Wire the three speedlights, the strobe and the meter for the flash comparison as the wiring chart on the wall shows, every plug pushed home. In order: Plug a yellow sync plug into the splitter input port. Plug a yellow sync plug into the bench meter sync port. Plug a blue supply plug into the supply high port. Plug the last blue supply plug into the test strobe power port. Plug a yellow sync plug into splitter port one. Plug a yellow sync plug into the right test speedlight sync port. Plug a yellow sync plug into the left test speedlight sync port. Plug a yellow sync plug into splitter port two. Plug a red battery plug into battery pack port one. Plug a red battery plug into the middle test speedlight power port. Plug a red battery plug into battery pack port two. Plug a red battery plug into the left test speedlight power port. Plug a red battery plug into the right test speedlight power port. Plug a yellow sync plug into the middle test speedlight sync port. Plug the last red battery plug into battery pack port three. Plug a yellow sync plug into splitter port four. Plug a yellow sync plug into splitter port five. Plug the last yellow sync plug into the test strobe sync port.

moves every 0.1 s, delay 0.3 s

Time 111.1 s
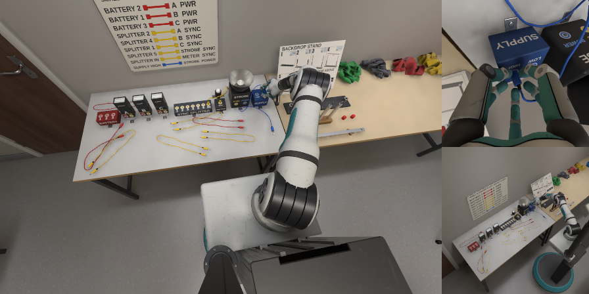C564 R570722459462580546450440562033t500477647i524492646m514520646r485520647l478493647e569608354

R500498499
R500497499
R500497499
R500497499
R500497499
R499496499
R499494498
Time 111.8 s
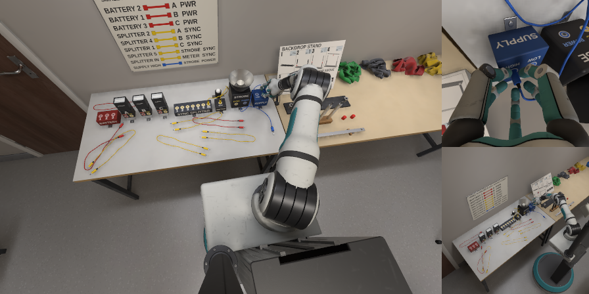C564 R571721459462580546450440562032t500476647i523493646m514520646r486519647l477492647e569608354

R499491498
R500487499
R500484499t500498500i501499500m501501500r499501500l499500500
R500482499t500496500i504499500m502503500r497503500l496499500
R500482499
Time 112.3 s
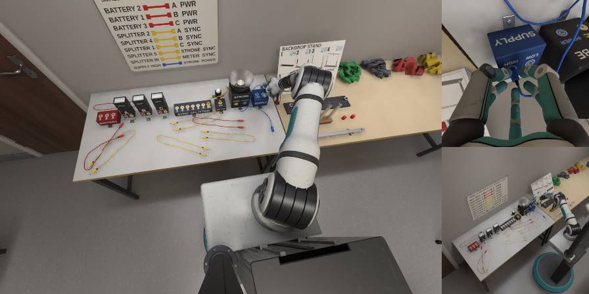C564 R570719459462580546450440562032t500476647i523493646m514520646r486519647l477492647e569605354

R500488499
hold
hold
R499499499
hold
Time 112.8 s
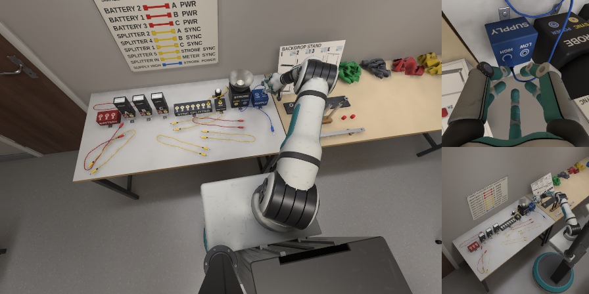C564 R571711459462580546450440562039t500472647i526492646m516522646r484522647l474491647e569599353

hold
R502487496
R505475491499500500500
R508471480493504500500
R509479468487507499500t500502500i499500500m499499500r502498500l502501500
R508495458481511498500t500504500i496501500m497497500r503497500l504501500
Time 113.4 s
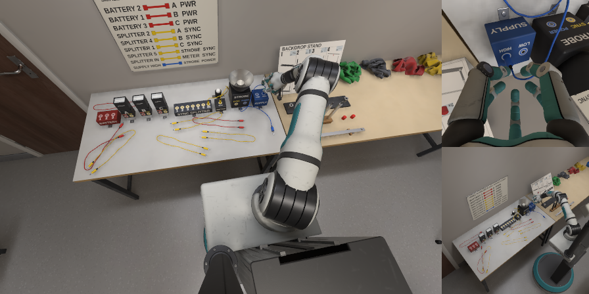C564 R571708458462580546450440562040t500472647i527492646m516522646r483522647l473491647e569597353

R507513452477513497500l504501500
R507525449475514495500t500503499i496501499m498497499r503496498l505501498
R507530449476515492500t500501500i499500500m500499500r501499500l501501500
R505533450477515490500i499500500m500499500
R504535452479514489500
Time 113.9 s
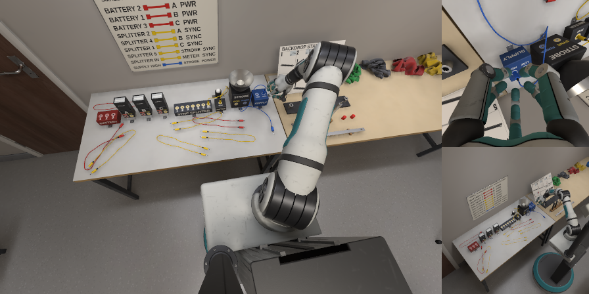C564 R576706438471592526462463585033t500476647i524492646m514520646r486520647l477492647e568583348

R505539454481513488500
R504540457483511487500l501500500
R503535467487508488500
R502527478491506491500
R501515488495503495500
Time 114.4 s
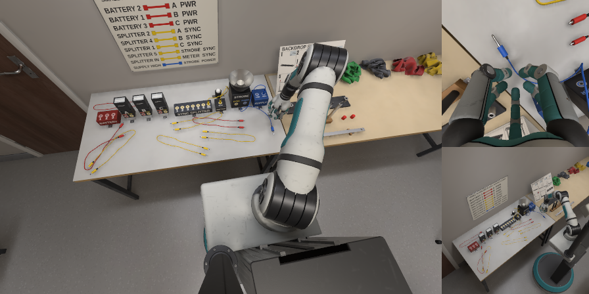C564 R579723415489599498481500598031t500476647i523492646m514519646r486519647l477493647e566585350

R500505495
R500500499500500499500
hold
hold
hold
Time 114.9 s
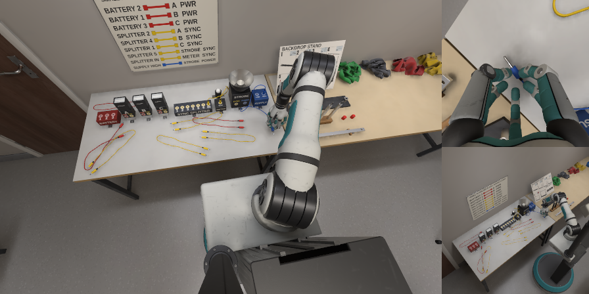C564 R581735404501599484491516598031t500476647i522493646m514519646r486519647l478493647e563592353

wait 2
R499507497
R499514495500501500500
R499515495
R500511498
R500507497
R501505494
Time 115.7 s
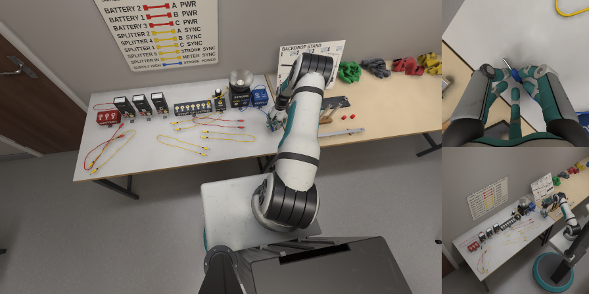C564 R580738403501599483492517598031t500476647i522493646m514519646r486519647l478493647e563595354

R501502492
R500502491500498500500
R499502493500492500500
R497502495500485500500
R496502496500480500500t500499500m499499500
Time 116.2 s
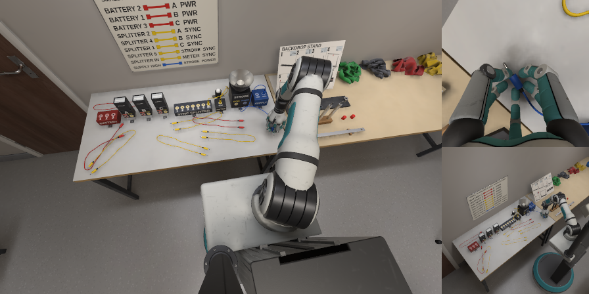C564 R581742401501599483492517598031t500477646i522493646m514519646r486519647l478493647e564597354

R496502496500479500500
R496501497500479500500
R496501496500480501500
R496501496500480501500r503501499
R496501496500479500500
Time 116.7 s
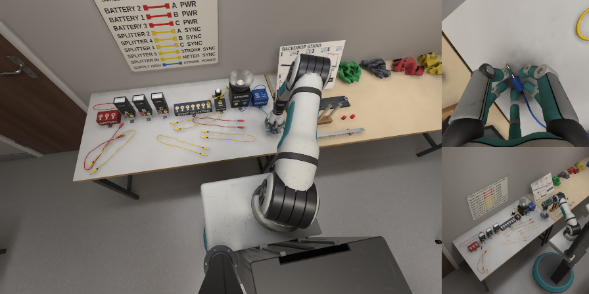C564 R580742400506599485466516593031t500477646i522493646m514519647r485518647l478493647e562595355

R496501496500479500500m500501500r503502500
R497501496500480500500r503502500
R497500495499480500500m501502501
R497500495499479500500r502502501
R498500496500479500500r502502501
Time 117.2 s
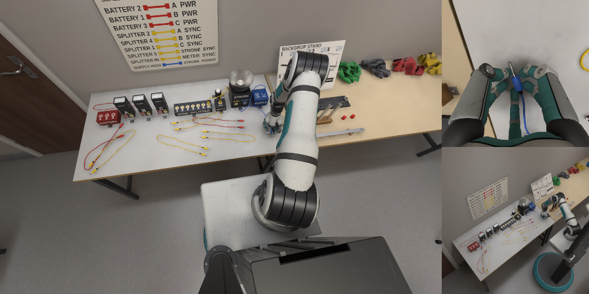C564 R578742399510599488437516576030t500476646i522493646m513518646r485518646l478493647e560593354

R498500496500480500500r502503501
R498501495500480499500
R498501495500481499500t500501500r501501500
R500501495500487500500
R502500496499495499500m501501501r500501501
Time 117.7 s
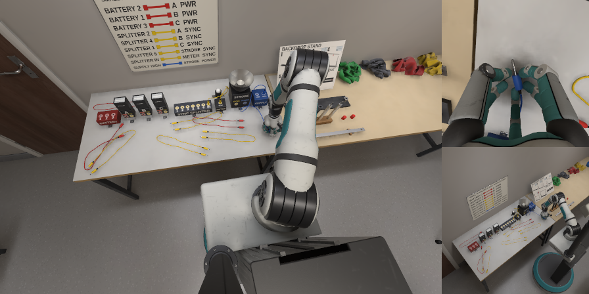C564 R577742398514599492414516549030t500476646i523492646m513519646r487518646l478493647e559591354

R501499497496499491500
R498499499493500481500
R495498500492500474500m501500501
R494498500492500471500
R494498501492500470500
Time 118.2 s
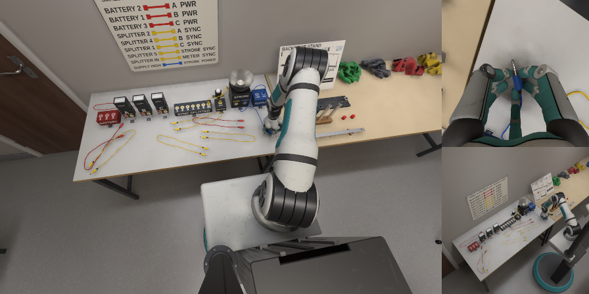C564 R577742397520598494406521528030t500477646i523492646m513519647r487519647l478493647e556590354

R495498501491500470500
R495499501491500470500
R495499501492500473500m500501500
R496499500495500483500r500502500
hold
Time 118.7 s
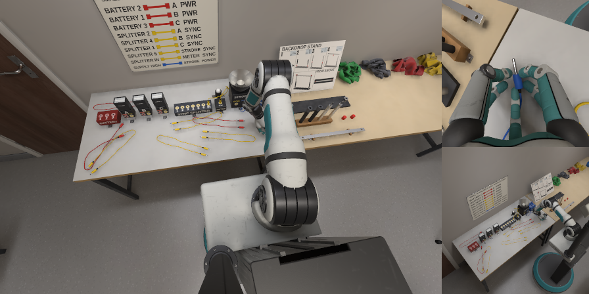C564 R576740397564575480429567522030t500477646i523492646m514518647r487518647l478493647e538604359

R501501499500499498500
Rm499503500r499504501
hold
Rm499502500r500503501l501500500
Rt500504500i497501500r502499501l504501500
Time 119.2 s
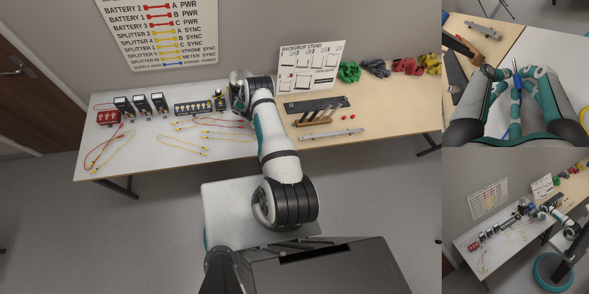C564 R575739397580555476448584516029t500477646i523492646m514517647r487517646l478493647e531618359

Rt500507501i493502501r504495501l507502500
Rt500510500i490503500m499502500r506493500l510503499
Rt500505500i495502500r501500500l506502500
R502500498t500505500i499501499r500501499l505502500
Rt500509495i486505492m492492495r510487492l512504493
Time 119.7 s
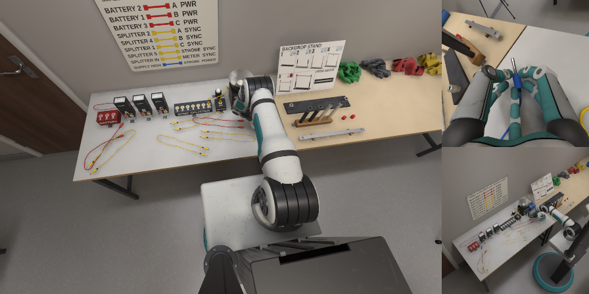C564 R575739398580554476448584516025t500481647i521493647m514516646r488516647l481494647e531618359

Rt500520487i471509480m482479484r520474479l526508480
Rt500526479i464512469m477471472r525467467l534510468
Rt500522483i469510473m481477478r522471470l530509473
hold
R500494499500500502500m482478478
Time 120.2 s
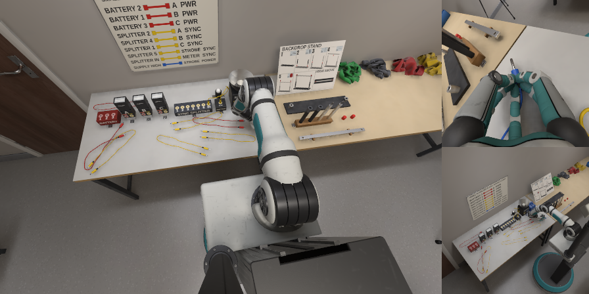C564 R575739397580554476448584515010t500491645i511497644m511513644r492510646l491498645e531618359

R501486499501500504500t500520485i470509474l529508474
R501481499502500506500t500519485m483479478r522473471
R501481499502501507500i471509475m483479479l528508475
R501487500502501505500m483480479r522474472
R501494500t500519486i472508476l528508476
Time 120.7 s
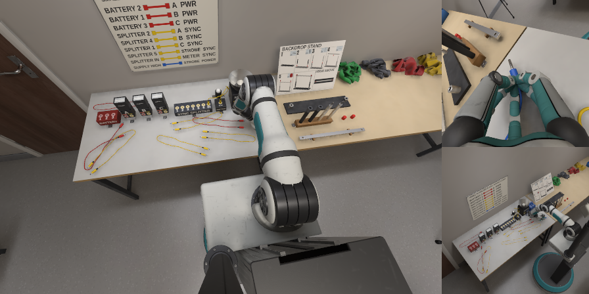C564 R575737397579556476446583516004t500493643i509498643m508509643r492508645l492498644e532614359

Rm484480480
R500499499r521474473
R500499499t500518486
R498497500498495499500i472508477l527508477
R496494502496488497500m484481481
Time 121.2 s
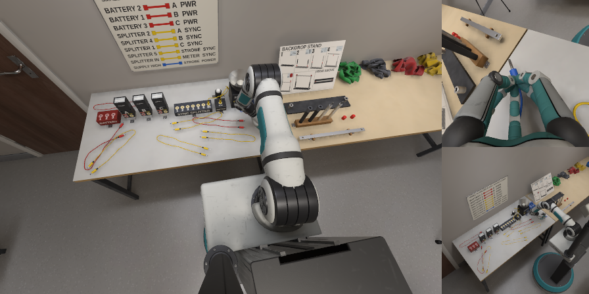C564 R575732397575562477441578518005t500493643i509498643m508509643r492508645l492498644e533605359

R492493504493481496500r521474474
R489493505491474494500
R487494506490471493500
R486496506489470493500t500518487
R485498507488470493500i473508477
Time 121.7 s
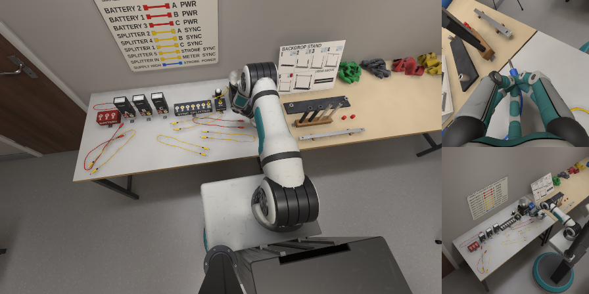C564 R573729399581557489442582500005t500493643i509498644m508509643r492508646l492498644e530604358

R485500507488470493500r521475474
R486501507489470494500i473508478l526507478
R485501508489470494500m485481482
R485502509488471494500r520475475
R484503510488471494500t500517487m485482482
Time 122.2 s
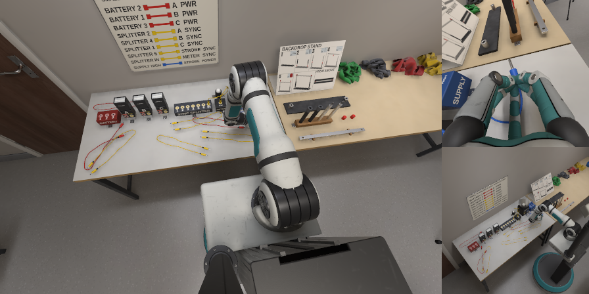C564 R565728404584548525466583455005t500493643i509498644m508509643r492508646l492498644e521602356

R483503511489470494500i474508479l526507479
R483503512490469494500t500498501i499500500m499502501r504497498l501499500
R482504514490469495500t500507496i487504492m492492494r512487489l513503492
R481505516491469495500t500516488i476507481m485482484r518478478l524507481
R481505520493468494500t500516489i477507483m486483485r517479480l523507482
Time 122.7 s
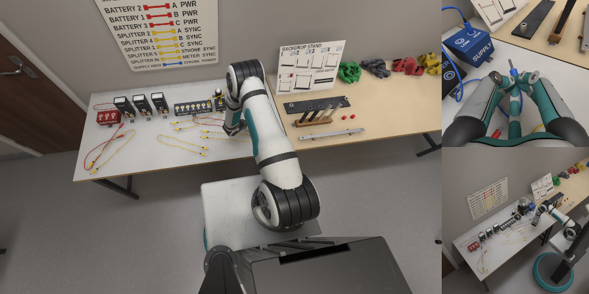C564 R555730411567548557508572431005t500493644i509498644m508509643r492508646l492498644e519600355

R480505524494467494500t500514491i479506485m487485487r517480482l521506485
R483503527496473495500t500515490i479507484m487484486r517479481l521506484
R489501527499482497500i478507483m486484486r518479480l522507483
R495500519500491499500t500516489i477507482m486483485r518478479l523507482
Ri476507481m485482484r519477478l524507481
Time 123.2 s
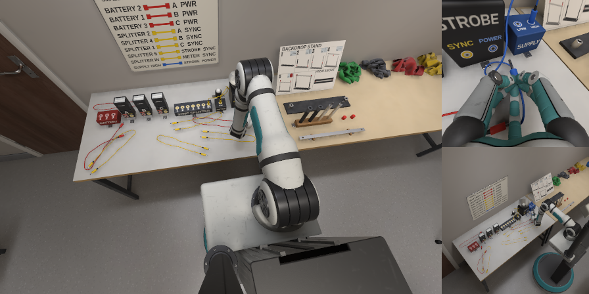C564 R544733421536552578551559437005t500492644i509497644m508509643r492508646l492498644e525599357

Rm485483484
Ri477507482r518478479l523507482
Rm486483484
hold
R501499500i478507483m486484485r518479480l522507483
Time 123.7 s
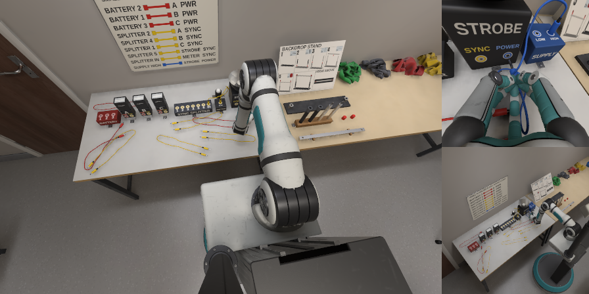C564 R540733429524552582563556446005t500492644i509497644m508508643r492508646l492498644e528601357

R502499500
Rt500515490
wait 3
Rl522506483
Ri478507484
Rm487484486r517479481
Rl521506484
Rt500498501i500499500m500502501r503498498l499499500
R500499500t500505497i490503494m494494495r510490492l509502494
R500500502501500500500t500513492i481506487m488486489r515482484l519506487
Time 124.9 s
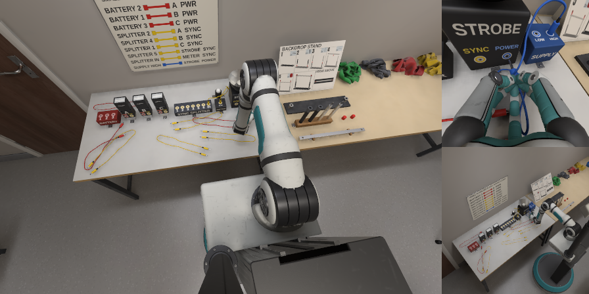C564 R541733429524552582562556446005t500492644i509498644m508509643r492508646l492498644e529601357

R499501504t500514491i480506486m487485488r516481483l520506486
R500501505
R500500504i482506487m488487489r515482485l518505488
R500499503
R500498504r515482484
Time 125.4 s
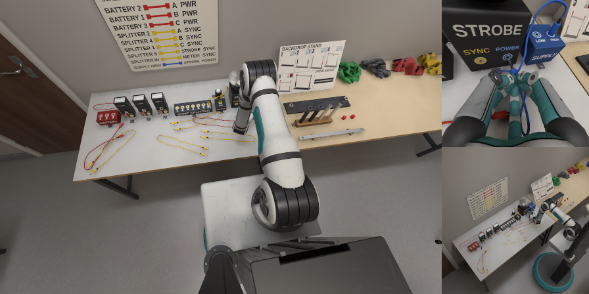C564 R540734430524551582563557446006t500491645i509497644m508509644r492508646l492498644e528602358

R500498505
R500498507
Rr515482485l517505488
Ri483505488
Rt500512493
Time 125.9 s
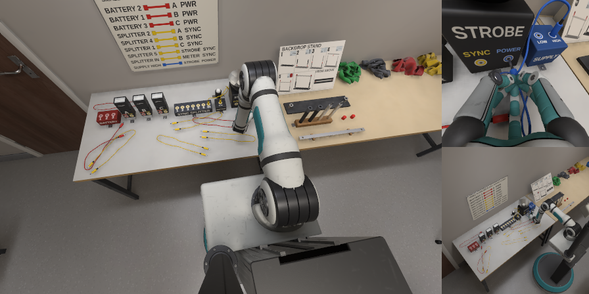C564 R540734432525552582562556446006t500491644i509498644m508509644r492508646l492498644e528602358

hold
hold
R500497502m489487489r514482485
R501497498t500511493i484504489m489488490r514483486l516504489
R502498493501499501500t500510493i485504490m490488491r513484487l515504490
R503499490t500510494m490489492l514504491
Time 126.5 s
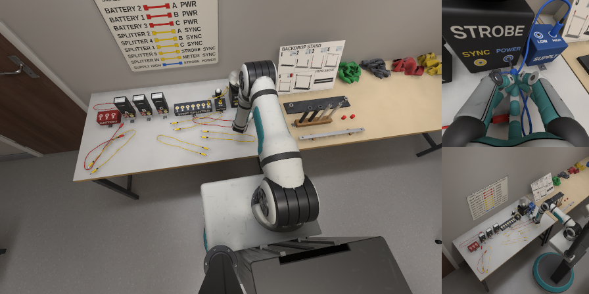C564 R540734432525552582562556445006t500492645i509498644m508509644r492509647l492499644e528602358

R502499492i486504491r513485488
Rt500510494
Rt500497501i503499502m501504502r501501500l497498502
Rt500501500i499500500m498500500r505496497l501500500
Rt500506497i492502495m494494496r509490493l508502495
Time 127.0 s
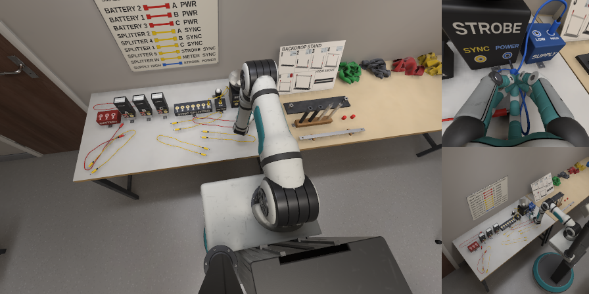C564 R540734429524552582562557446006t500491645i509498644m508509644r492509647l492498644e529601358

Rt500512493i485505490m490488491r513485488l514504490
Rt500499500i501499501m497499501r502500499l498499501
Rt500498501i502499502m497500502
Rl498499502
Rm496499500r503499499
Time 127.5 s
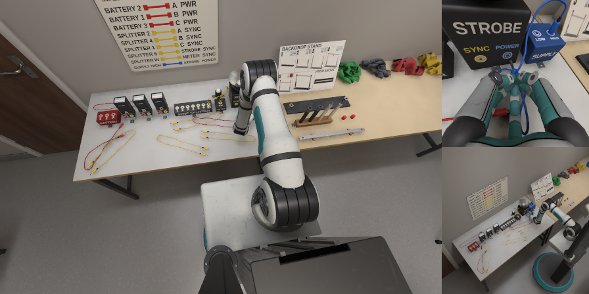C564 R540734429524552582562557447007t500490646i509497645m509509645r492509647l492498644e529601358

Rm499499500r501499500
Rm500499499
hold
hold
hold
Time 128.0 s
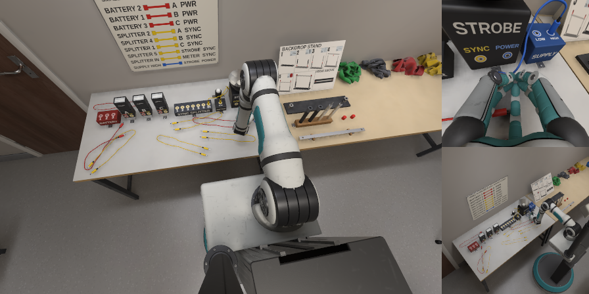C564 R540734429524552582562557447010t500487647i512496647m507510648r493511647l489496647e529601358

hold
hold
hold
R501500498506499501500
R501500497511498501500
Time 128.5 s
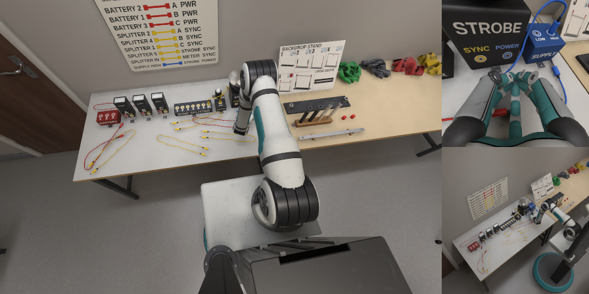C564 R540734429524552582562557447010t500487647i512496647m507510647r493511647l489496647e529601358

R501501496513497502500
R500500497514497502500
R500501497514498502500
R501501497513498502500
R501500498509498501500
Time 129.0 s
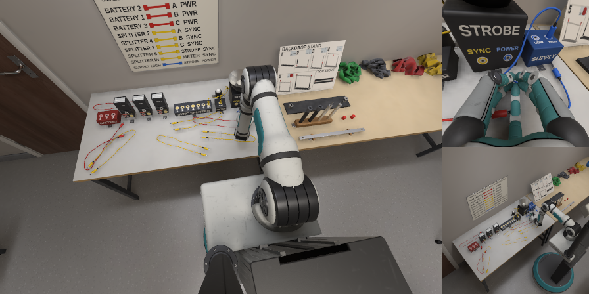C564 R540734428520539590562566457010t500487647i512496647m507510647r493510647l489496647e530607358

hold
hold
hold
hold
hold
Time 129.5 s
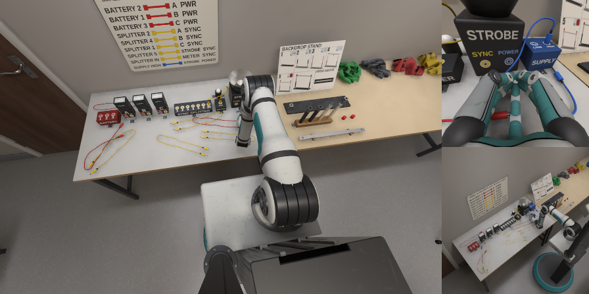C564 R540734427517525595562572470010t500487647i512496647m507510647r493510647l489496647e531616359

R500498502
R499497505
R499498505
R500499504
R500499503
R500499504
R500499504
R500499504
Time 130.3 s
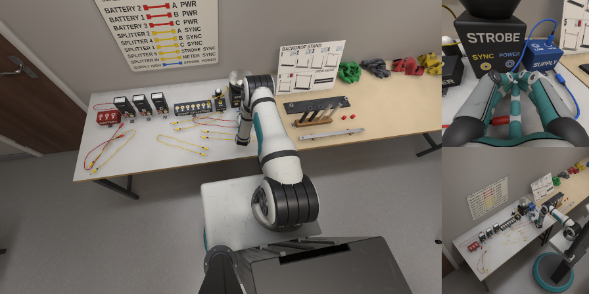C564 R540733429517525595562572470010t500487647i512496647m507510647r493510647l489496647e531616359

hold
Rr501498499
Rr500499499
hold
R500499500
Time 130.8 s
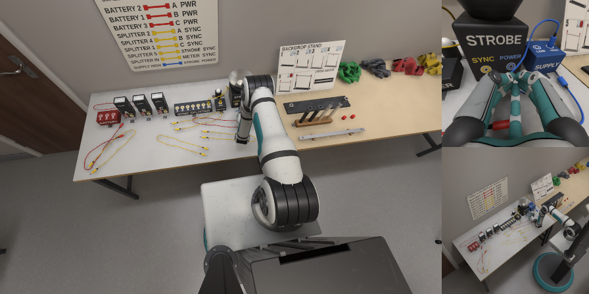C564 R539733432517525595562572470010t500487647i512496647m507510647r493510647l489496647e531616359

R500499502
R500500505
R500500506
R500499507
R500499507
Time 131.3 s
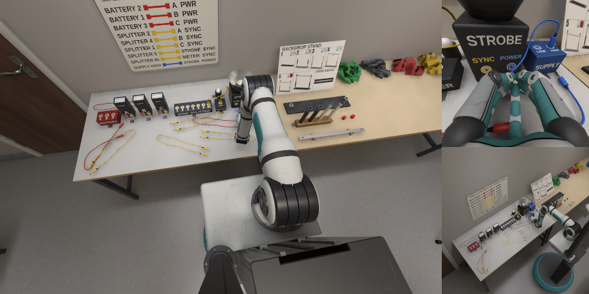C564 R539733432517525595562572470010t500487647i512496647m507510647r492510647l489496647e530616359

R500499506
R499499506
R499499507
R500500506
R500500506
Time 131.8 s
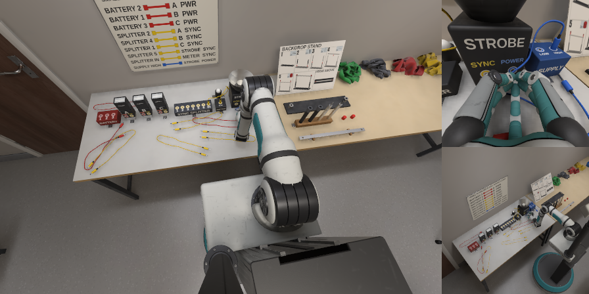C564 R539734436517525595562572470010t500487647i512496647m507510647r492510647l489496647e531617359

R500499506
R500499506
R500500503
hold
R501499494
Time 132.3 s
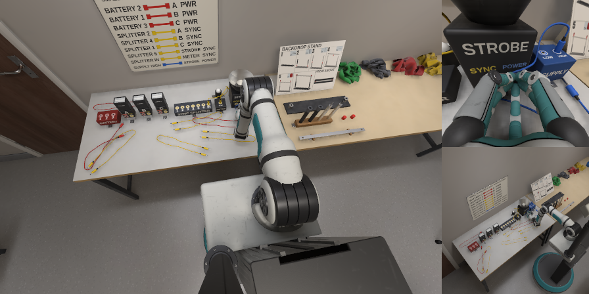C564 R538734440517525595562572470010t500487647i512496647m507510647r492510647l489496647e530618359

R502498489
R502499489
R502499492
hold
hold
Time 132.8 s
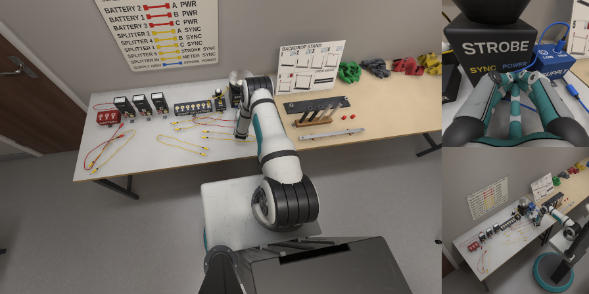C564 R538734439517525595562572470010t500487647i512496647m507510647r492510647l489496647e530618359

hold
R501499502
R500499504t500499500i501500500m501501500r500501500l498500500
Rt500496500i504499500m503504500r498503500l495498500
Rt500493500i508498500m505506500r496506500l492497500
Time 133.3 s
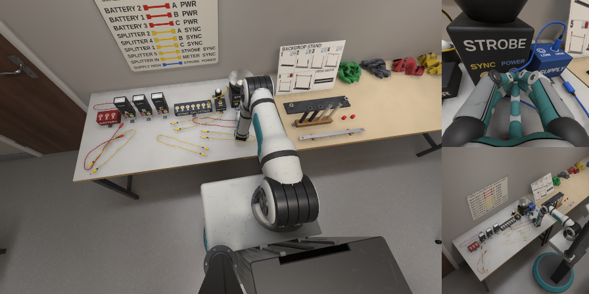C564 R539734437517525595562572470010t500487647i512496647m507510647r492510647l489496647e530618359

Rt500490500i510497500m506508500r494508500l490497500
Rt500491500i509497500m505507500r494508500l491497500
Rr494507500
Rr495506500
Rr496505500
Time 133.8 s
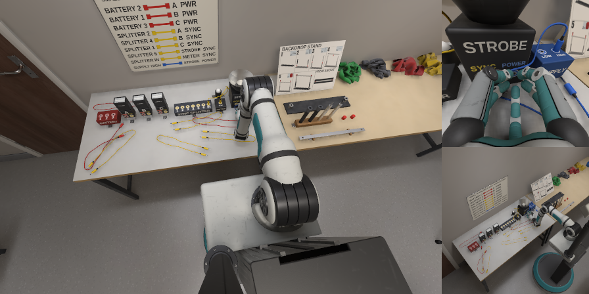C564 R538734438517525595562572470025t500479647i520494647m512516647r489516646l480494646e530618359

Rr495506501
R501502498
Rr495506502
R501502497r495506502
R501502496
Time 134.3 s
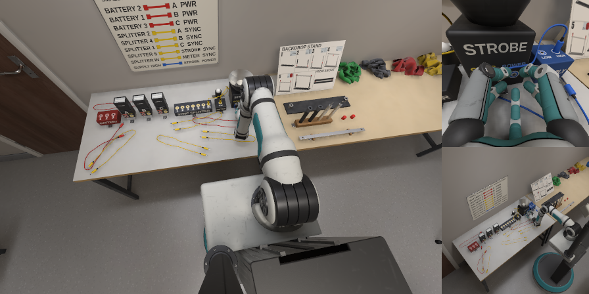C564 R538733439517526595562572470033t500475647i524492647m515520647r487519645l476492646e530617359

R501502495r495506502
R501502495r495507502
R501502495r495507502
R502503494r495506502
R502503491r495506502
